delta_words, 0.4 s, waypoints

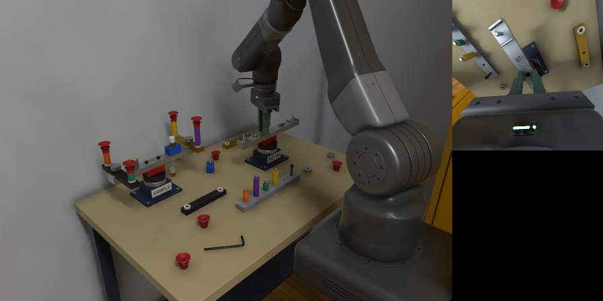R 108 461 1084, 0 100 0, -32 0 95, 19. Base. Camera 1380, -1 44 90, 100 2 0

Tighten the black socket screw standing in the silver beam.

R near 1 ccw 51 B500500500
